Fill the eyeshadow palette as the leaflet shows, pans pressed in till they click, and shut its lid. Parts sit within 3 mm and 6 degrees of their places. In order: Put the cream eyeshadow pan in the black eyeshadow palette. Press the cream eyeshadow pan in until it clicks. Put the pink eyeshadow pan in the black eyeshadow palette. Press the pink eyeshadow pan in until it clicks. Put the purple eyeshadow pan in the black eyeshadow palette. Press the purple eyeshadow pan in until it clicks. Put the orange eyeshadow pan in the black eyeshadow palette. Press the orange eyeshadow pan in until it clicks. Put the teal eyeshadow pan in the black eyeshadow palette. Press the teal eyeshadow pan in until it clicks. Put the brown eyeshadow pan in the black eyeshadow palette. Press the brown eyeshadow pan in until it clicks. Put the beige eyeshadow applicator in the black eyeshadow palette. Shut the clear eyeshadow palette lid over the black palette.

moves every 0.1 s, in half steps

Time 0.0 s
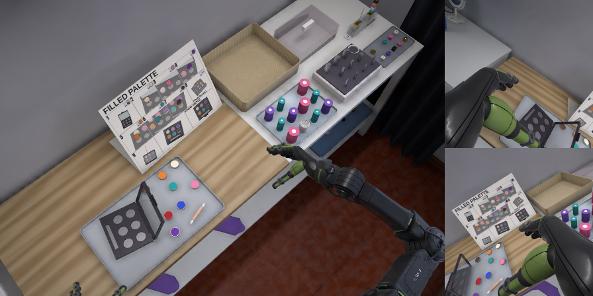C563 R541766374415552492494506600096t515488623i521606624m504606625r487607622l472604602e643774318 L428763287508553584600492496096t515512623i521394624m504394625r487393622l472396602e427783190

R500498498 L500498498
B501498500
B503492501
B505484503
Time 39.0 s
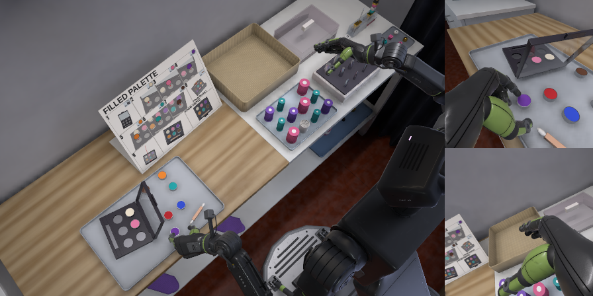C563 R587766473417551480481506598096t515488623i521606624m504606625r487607622l472604602e696774432 L470831342473578557591500542028t515483624i515424625m507456575r490460566l479461559e549821268

L472516500
L472520502
L482518500
L492514500
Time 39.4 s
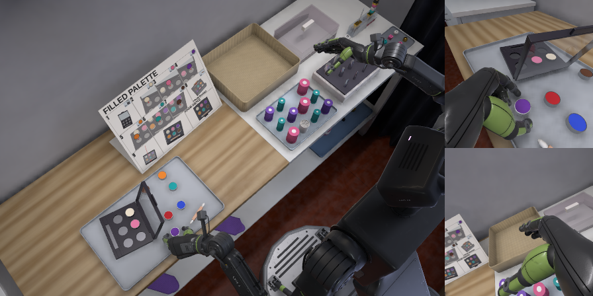C563 R587766473417552480481506598096t515488623i521606624m504606625r487607622l472604602e696774432 L465835343474578557591500542028t515483624i515424625m507456575r490460566l479461559e546820269

L498508498
hold
hold
Lt500494500i500506500
Lt500488500i500512500
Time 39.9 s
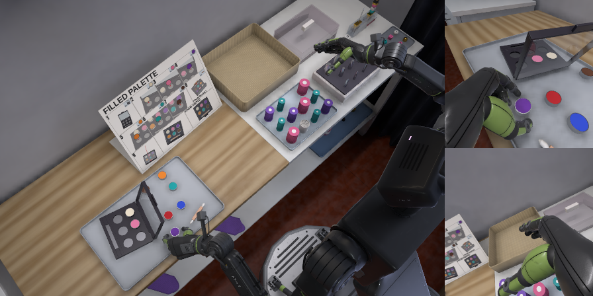C563 R587766473417552480481506598096t515488623i521606624m504606625r487607622l472604602e696774432 L465835343474578557591500542026t515482624i515425625m507456575r490460566l479461559e547820269

hold
Lt500500501i500501500
Lt500496499i501505498m500500498r500500499l500500499
Lt500491498i501510497m500500497r500500497l500500497
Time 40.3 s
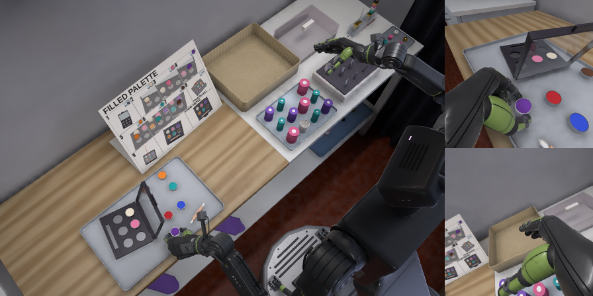C563 R587766473417552480481506598096t515488623i521606624m504606625r487607622l472604602e696774432 L465835343474578557591500542016t515475625i515432625m507456574r490460566l479461559e547820269

Lt500488497i501512497l501500497
Lt500490498i501509498m500500497r500500497
Lt500494499i501505500m500500497r500500497l501499497
Lt500495499i500504500m500500497
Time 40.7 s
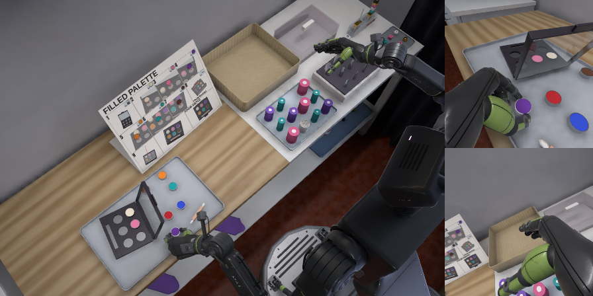C563 R587766473417552480481506598096t515488623i521606624m504606625r487607622l472604602e696774432 L465835343474578557591500542015t515474624i515433625m507456570r490460562l479461556e547820269

Li500504499m500500497r500500497
L498498498t500496499m500500497r500499498l500499499
L500490492502502500500
L500482486502506500500
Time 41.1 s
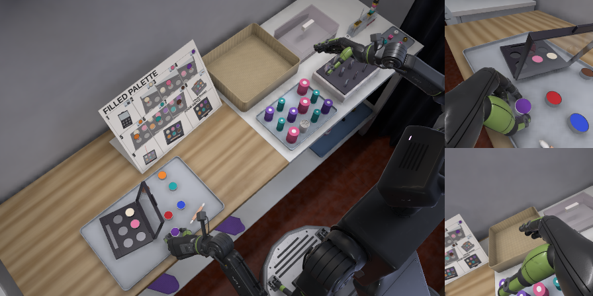C563 R587766473417552480481506598096t515488623i521606624m504606625r487607622l472604602e696774432 L465835342474578557591500541015t515475624i515433625m507456567r490459560l479459554e547820268

L492480474500514500500
L480480462500522500500
L466486452500528500500
L454490448500532500500e458428424
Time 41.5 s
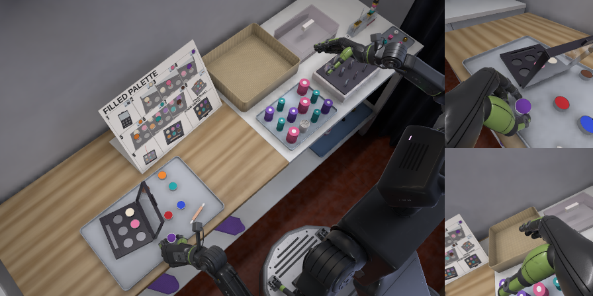C563 R587766473417551480481506598096t515488623i521606624m504606625r487607622l472604602e696774432 L462831335483578560596500527015t515475624i515433625m507456566r490459560l479459554e543812256

L436492456500534500500t500494499i501505499r499499499e442416436
L422490470500532500500e424412458
L412484496502530500500t500493499i501506499m500499499r500499498l500500499e408416488
L410480520502530500500t501492498i501508498m500499498r500499498e402424516
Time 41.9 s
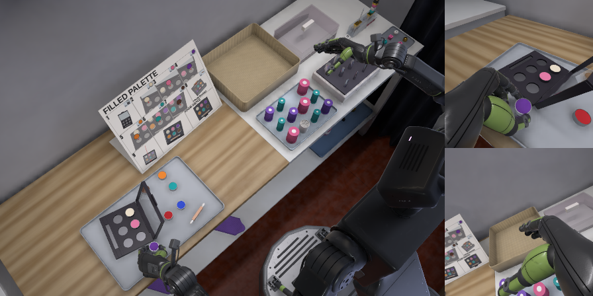C563 R587766473417552480481506598096t515488623i521606624m504606625r487607622l472604602e696774432 L447830330499578563600500502015t515474624i515433625m507456566r490458559l479459553e527794247

L418476528500532502500t501491498i501509498r500499498l500499498e412440534
L434478526500530502500t501490497i501511497m500500498r500499498
L456488522500528500500t501489497i502512497m500500498
L476498518500524500500l500500499
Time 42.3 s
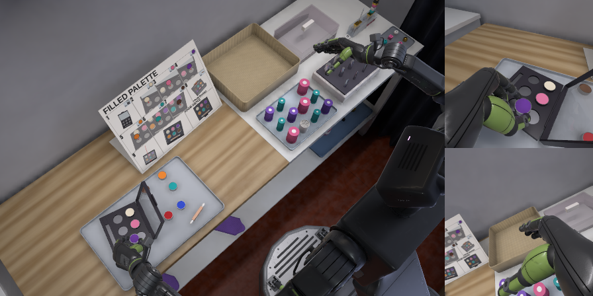C563 R587766473417552480481506598096t515488623i521606624m504606625r487607622l472604602e696774432 L433827335513578561598500479015t515474624i515433625m507455564r490457557l478458551e512786256

L494508516500518500500t501488497
L506512512500510500500t500490498i501510498
L508510506t500494499i500506499
L504502502t500496499i500505499m500500501r500500501l500500501
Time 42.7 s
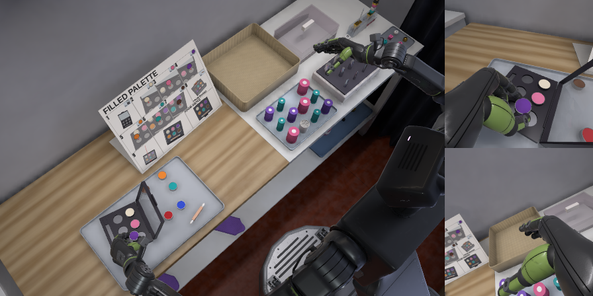C563 R587766473417552480481506598096t515488623i521606624m504606625r487607622l472604602e696774432 L432829338519578560596499471015t515474624i515433625m507455563r490457556l478458551e510789261

L502498500500500502500m500500502r500501501
Lr500501502l501501502
Lt501494499m500500502
hold
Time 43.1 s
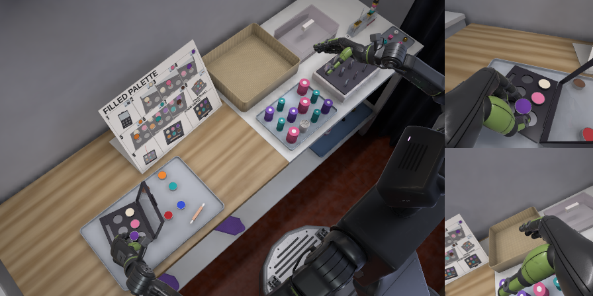C563 R587766473417552480481506598096t515488623i521606624m504606625r487607622l472604602e696774432 L432829338518578560596500471015t515475624i515433625m507455565r490458558l479459553e510789261

hold
hold
L504496500
hold
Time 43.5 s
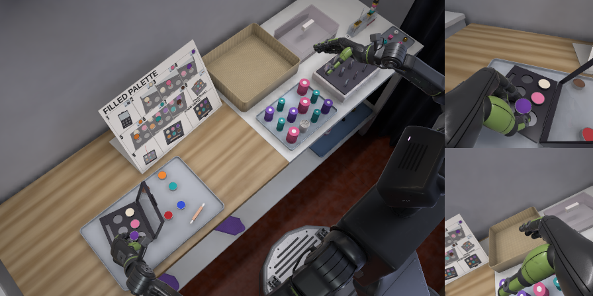C563 R587766473417552480481506598096t515488623i521606624m504606625r487607622l472604602e696774432 L433829338518578560596500471015t515474624i515433625m507455566r490458558l479459553e510789260

hold
hold
L510504504
L518510508
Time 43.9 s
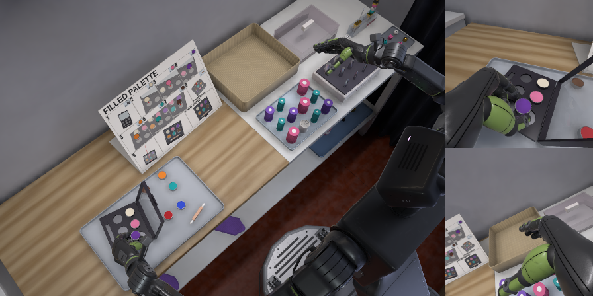C563 R587766473417552480481506598096t515488623i521606624m504606625r487607622l472604602e696774432 L434830339518578560596500471015t515474624i515433625m507455566r490458558l479459553e511789260

L518514508
L512514506
L508516504
L504512500
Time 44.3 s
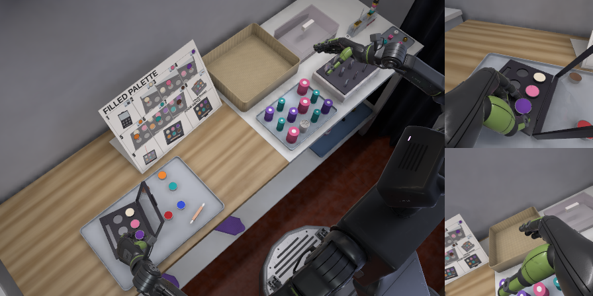C563 R587766473417552480481506598096t515488623i521606624m504606625r487607622l472604602e696774432 L436833340518578560596500471015t515474624i515433625m507455566r490458558l479459553e512791260

L502506498
hold
L500498500
hold
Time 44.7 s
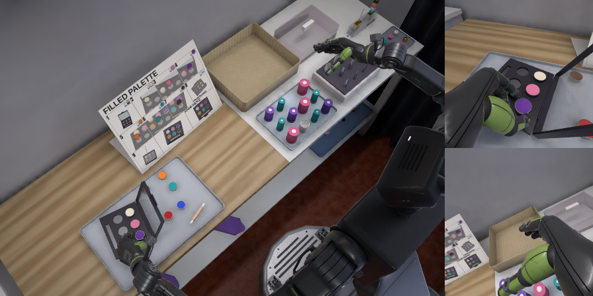C563 R587766473417552480481506598096t515488623i521606624m504606625r487607622l472604602e696774432 L436834340518578560596500471015t516474624i515433625m507455566r490458558l479459553e512791260

Lt500496499i501504499
Lt500499500i500501500
Lt500501500i500499500
Lt500503500i500497500
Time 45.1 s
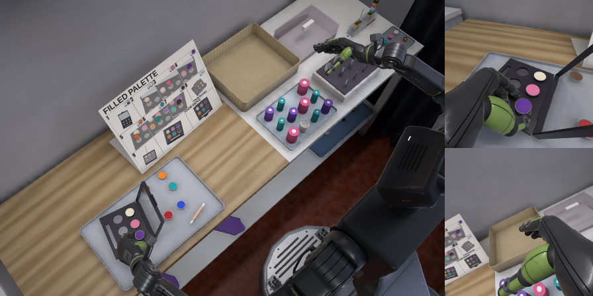C563 R587766473417552480481506598096t515488623i521606624m504606625r487607622l472604602e696774432 L436834340518578560596500471017t516475624i515432625m507455566r490458558l479459553e512791260

Lt500503500
hold
hold
L502496500
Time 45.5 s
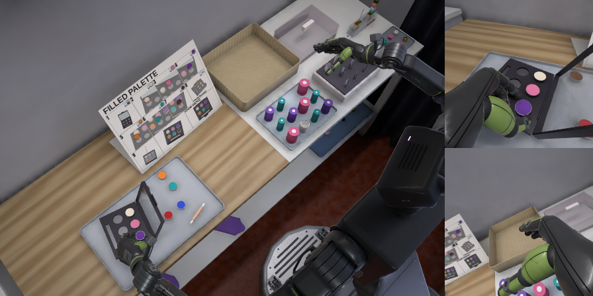C563 R587766473417552480481506598096t515488623i521606624m504606625r487607622l472604602e696774432 L436834340518578560596500471020t516477624i515430625m507455566r490458558l479459553e512791260

L502492500t500501500
L502488500i500499500m500501502r500500502l500500502
L500484500t500496500i500504500m499501509r500502508l500502507
L502484500
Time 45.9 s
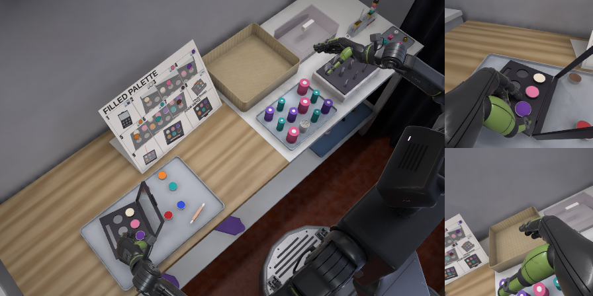C563 R587766473417552480481506598096t515488623i521606624m504606625r487607622l472604602e696774432 L436831340518578560596500471018t516476624i515431625m506457571r490459563l479461557e512790260

L502486502i500505500
L502490502t499497500i500505500
Lt499497500i500505500
L502494500i500505500
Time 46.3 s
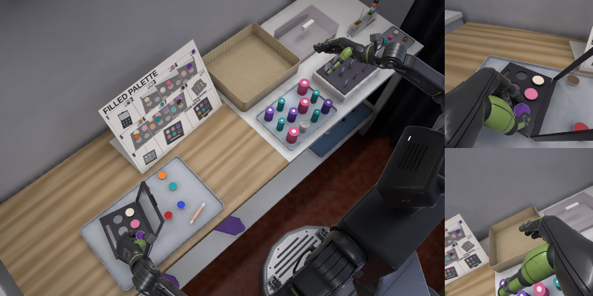C563 R587766473417552480481506598096t515488623i521606624m504606625r487607622l472604602e696774432 L436830340518578560596500471011t515472624i516437626m506457574r490460566l479461560e512789259

L502494500t500497500i500505500
L500496498t500497500i500505500
L500500498t500496500i500505500
L502502500i501505500
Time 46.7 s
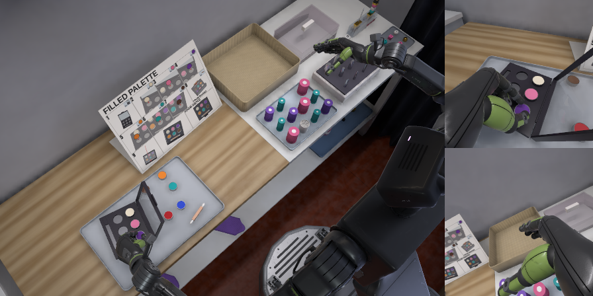C563 R587766473417552480481506598096t515488623i521606624m504606625r487607622l472604602e696774432 L436830340518578560596500471004t515469624i516442626m506456575r490460566l479461560e512789259

L502504500t500496500i501506500
L502508500t500496500i501506500
L500512500
L500512500t500496500
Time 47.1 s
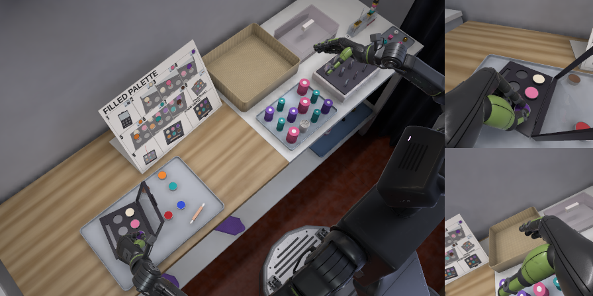C563 R587766473417552480481506598096t515488623i521606624m504606625r487607622l472604602e696774432 L436832340518578560596500471000t517465624i517448626m506456575r490460566l479461560e512790260

L502514498t499496500
L502520500t498496500i500501500
L502524500t498495500
L502528500t497494500
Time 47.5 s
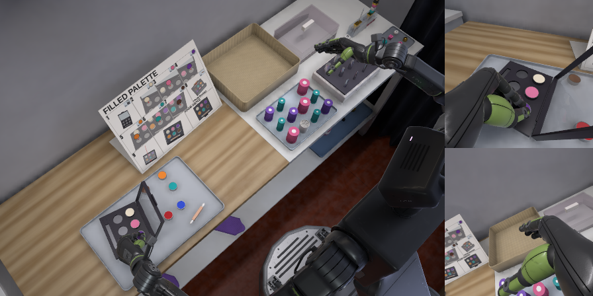C563 R588766473416551480481506598096t515488623i521606624m504606625r487607622l472604602e696774432 L436832340517577561596501471000t518463625i517450625m506456575r490460566l479461560e512791260

L502530500t497493499
L502530500t496493498i500504499m500500499r500500499l500499499
Lt496492497i500506498m500500498r500500498
Lt496488495i501510496m500500497r500500497l501500497
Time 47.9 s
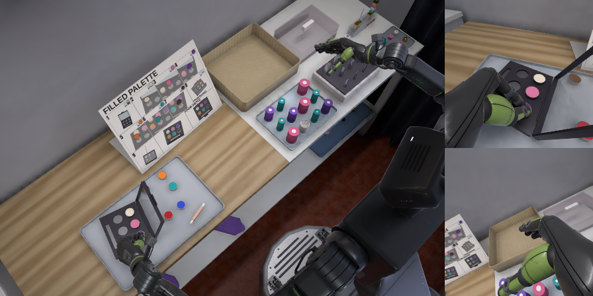C563 R588766473416551480481506598096t515488623i521606624m504606625r487607622l472604602e696774432 L436832340517577561596502471000t520463625i517450625m506456573r490460565l478461559e512792261

Lt497485494i502512495m500500497r500500497l501500497
L504526502m500500497r500500497
L506510502t497485495i502511496m501500497r500500497l501499497
L506490500t497486495l500500498
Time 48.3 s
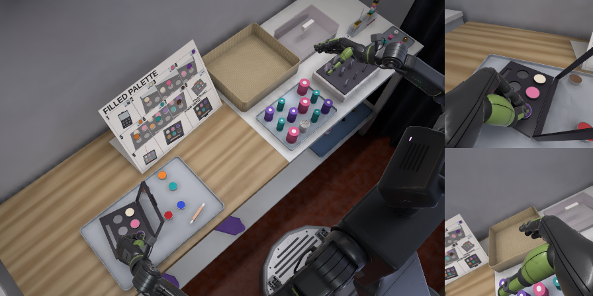C563 R587766473417552480481506598096t515488623i521606624m504606625r487607622l472604602e696775432 L436832340518578560596501471000t519460624i517450625m506456569r491460561l479460555e512791260

L494472500498498498500t497495498i501503499m501500500r499500500l501500500
L478452504502494498500t497511500i499486501m500500503r500500502l500500502e484474502
L474434518504488498500t497521500i498475500m499500505l500501503e478472508
L476422536504482500500t497522501i498477501r500500502e476476514
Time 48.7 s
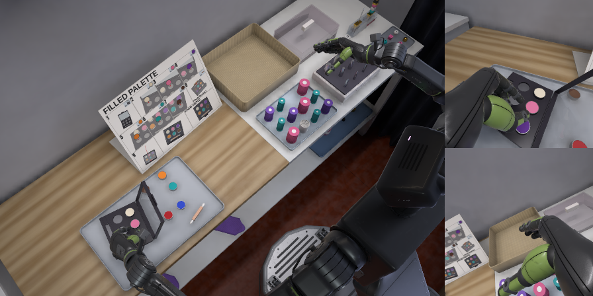C563 R587766473417552480481506598096t515488623i521606624m504606625r487607622l472604602e696774432 L431821343515577563597500477012t516473625i516434626m506456573r490460563l479461557e509786261

L490416552502480500500t499515500i499484499r500500502l500500502e478482518
L504416562502480500500m500500501r500500502l500500502
L516420570502482500500r500500502
L526430576502484500500
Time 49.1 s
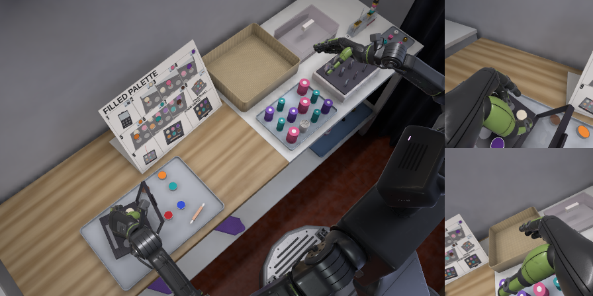C563 R587766473417552480481506598096t515488623i521606624m504606625r487607622l472604602e696774432 L432804357506576565600500491027t515483624i515424625m506456574r490460565l479461559e504784266

L536438580500486500500
L546448582500488500500
L554462584502488500500
L560480584502488500500
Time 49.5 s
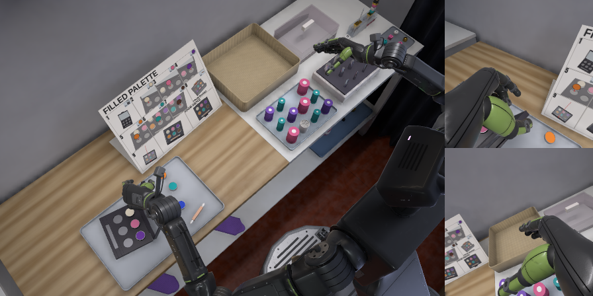C563 R587766473417552480481506598096t515488623i521606624m504606625r487607622l472604602e696774432 L442795375499575566600500502028t515483624i515424625m506456574r490460565l479461559e501787279

L564504582502486500500
L564528578502484500500
L558554566502484500500
L548574556502484500500
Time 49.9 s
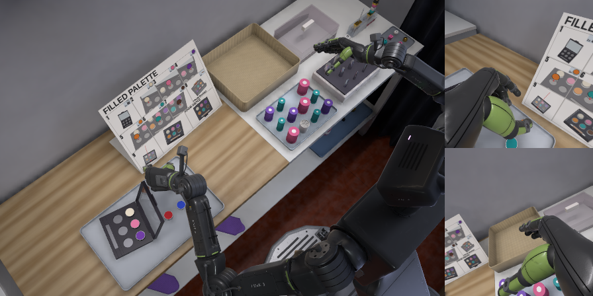C563 R587766474417552480481506598096t515488623i521606624m504606625r487607622l472604602e696774432 L454803391491574566599500514028t515483624i515424625m506456574r490460565l479461559e504796293

L536590542504484500500e536548534
L522594530504484502500e536544524
L508592516502488502500e534538516
L498580506502492500500e528528510
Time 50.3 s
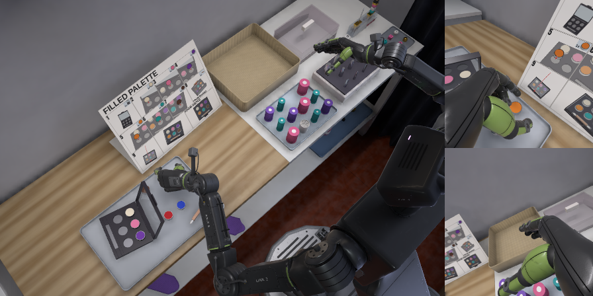C563 R587766474417552480481506598096t515488623i521606624m504606625r487607622l472604602e696774432 L458822397484573567597500524028t515483624i515424625m506456574r490460565l479461559e512806299

L490558500502494500500e518516504
L488536496
L494516496
L498504496
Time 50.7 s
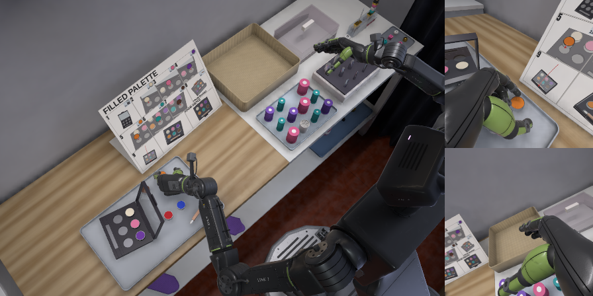C563 R587766474417552480481506598096t515488623i521606624m504606625r487607622l472604602e696774432 L456829397482572567597500525028t515483624i515424625m506456574r490460565l479461559e514808300

hold
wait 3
L498496496
hold
hold
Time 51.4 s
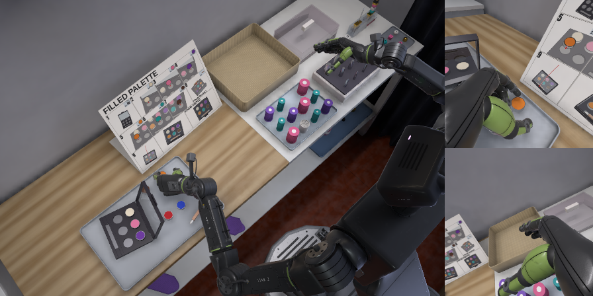C563 R587766474417552480481506598096t515488623i521606624m504606625r487607622l472604602e696774432 L455829397482572567597500525028t515483624i515424625m506456574r490460565l479461559e514808299

hold
L494506496
L486514494
L480522494
L480526494
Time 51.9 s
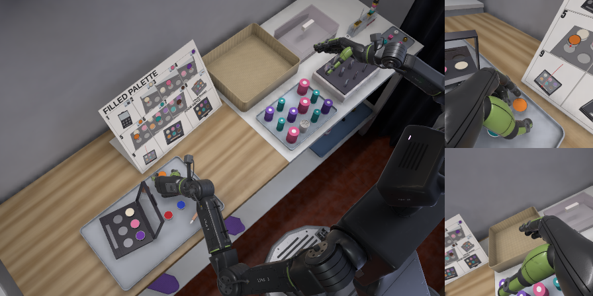C563 R587766474417552480481506598096t515488623i521606624m504606625r487607622l472604602e696774432 L453832396482572567597500525028t515483624i515424625m506456574r490460565l479461559e514808299

L488520494
L496514496
hold
L500502498
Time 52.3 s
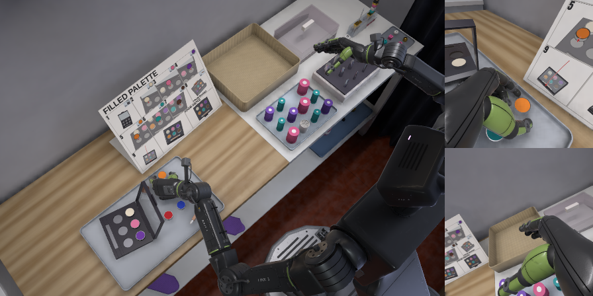C563 R587766474417552480481506598096t515488623i521606624m504606625r487607622l472604602e696774432 L451836396482572567597500525028t515483624i515424625m506456574r490460565l479461559e515809300

Lt500494500i500505500
Lt500487500i500511500
Li500511500
Lt499498500i500501500
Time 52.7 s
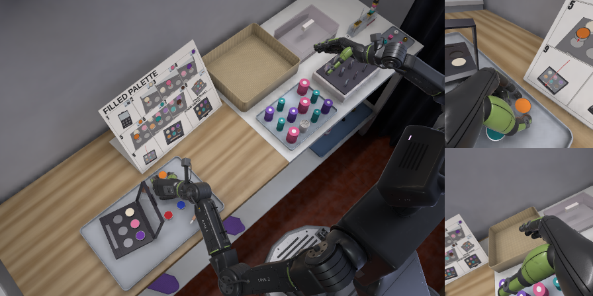C563 R587766474417552480481506598096t515488623i521606624m504606625r487607622l472604602e696774432 L451836396483572567597500525016t516475625i515432625m506456574r490460565l479461559e515809300

Lt499495498i500504499m500500499l500499499
Lt499490497i501509497m500500497r500500497l501500498
L500498498t500492498i501508498l501500497
Lt500495499i501506499m500500497r500500497l501499497
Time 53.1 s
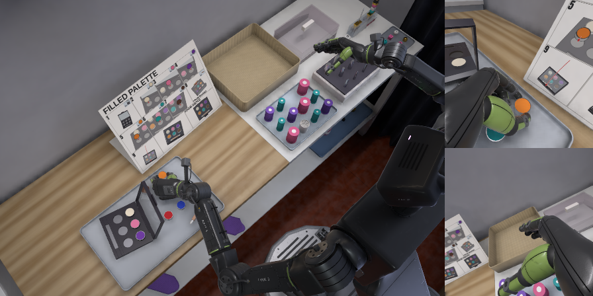C563 R587766474417552480481506598096t515488623i521606624m504606625r487607622l472604602e696774432 L451836396482572567597500525014t516474624i515433625m506456572r490460563l479461557e515809300

Lt499497500i500504500m500500497r500500497l501500497
Lm500500497r500500497l500500498
Li500504499m500500497r500499498l500500498
L502496498t500496499m500500497l500499499
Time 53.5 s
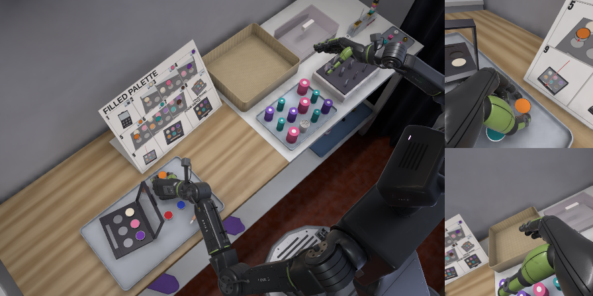C563 R587766474417552480481506598096t515488623i521606624m504606625r487607622l472604602e696774432 L451836396482572567597500525015t516474624i515432625m506456568r491460560l479461554e515809300

L504486500
L508470500t500494499i500506499r499499499l500499499
L514446502
L518426500e482484498
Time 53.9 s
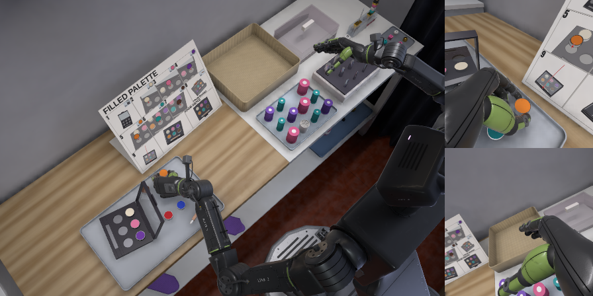C563 R587766474417552480481506598096t515488623i521606624m504606625r487607622l472604602e696774432 L453830396482572567597500526015t515474624i515432625m506456566r490459559l479459553e514808300

L516408496e476476498
L510398490t501494499i501507499r500499500e472470500
L496396478498502498500t501493498i502508498m500499499r500499499
L480400466498504498500t501491498i502509498m500499498r500499498l500499499
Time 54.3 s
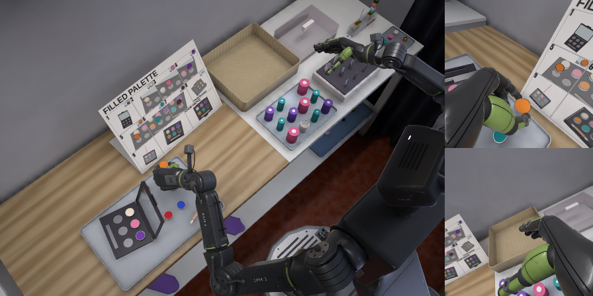C563 R587766474417552480481506598096t515488623i521606624m504606625r487607622l472604602e696774432 L455809394483573567597500525014t516474624i515432625m506456566r490459559l479459553e508802299

L460418448500506500500t500493498i501508498m500499498l500499498
L444440434500508500500t500494499i500506499r500499498
L432468426502510500500i500505499r500499500l501500500
L426492422502510500500m500500501r500500501e490468432
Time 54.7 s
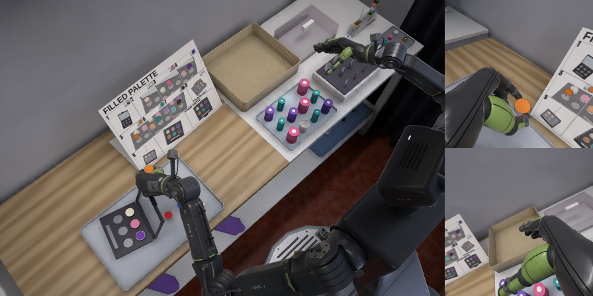C563 R587766474417552480481506598096t515488623i521606624m504606625r487607622l472604602e696774432 L444796381486573567598500520015t516474624i515433625m506455564r490458557l478458551e503794290

L428516420502510500500t501494499i501506499e496472432
L432530422502510500500t501492498i501508498e502480440
L436544426502508500500t501495499i501506499e506488452
L438554430502508502500l500501501e508490462
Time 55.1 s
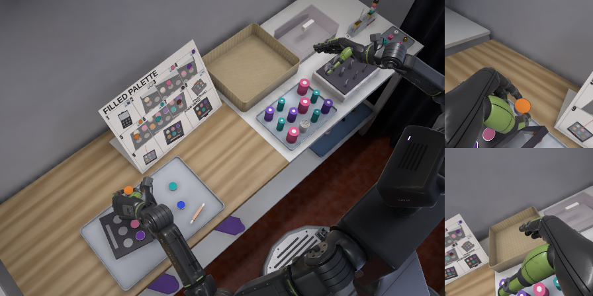C563 R587766473417552480481506598096t515488623i521606624m504606625r487607622l472604602e696775432 L429803365492572568599499512015t516474624i515433625m506455565r490458558l479458552e503789277

L444566436502508502500t500493499i501507499
L452574442500506502500t500492498i501509498r500500499l500500499
L464574456500504500500t500490498i501510498m500500499r500499499
L474568472t501489497i502511497m500500498r500499498
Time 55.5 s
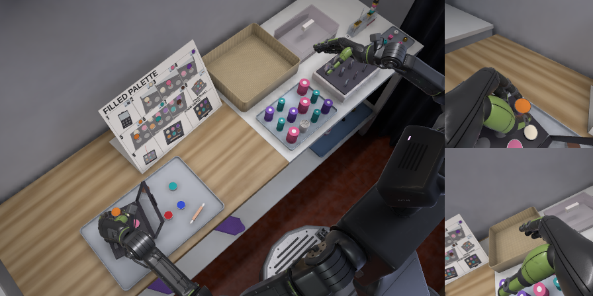C563 R587766473417552480481506598096t515488623i521606624m504606625r487607622l472604602e696774432 L418819354496572569600500507015t516474624i515433625m506455565r490458557l478459552e504790274

L486554488500502502500t501488497i502512496
L494536498i502513496
L500516502
Lt501492498i501508498
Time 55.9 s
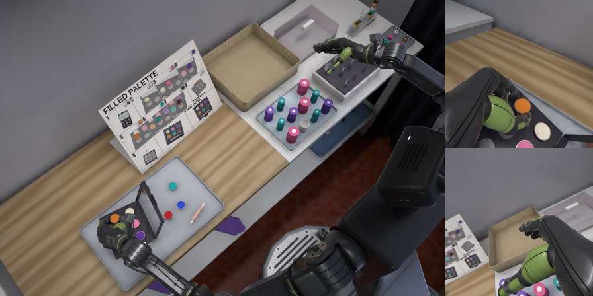C563 R587766473417552480481506598096t515488623i521606624m504606625r487607622l472604602e696774432 L415828352496572569600500505014t516473624i515433625m506455563r490457556l478459551e505792276

Lt500495499i500505499
Lm500500501r500500501l500500501
Lm500500502
Lr500501502
